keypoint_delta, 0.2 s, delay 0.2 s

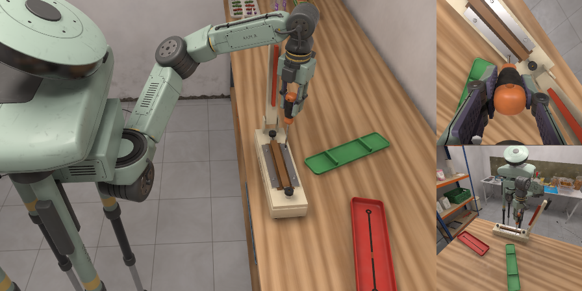R 195 646 865, 0 100 0, -78 0 63, 31. Base. Camera 889, -1 68 73, 100 1 0

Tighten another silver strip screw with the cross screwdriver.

R504500498500500542499500458 B500500500
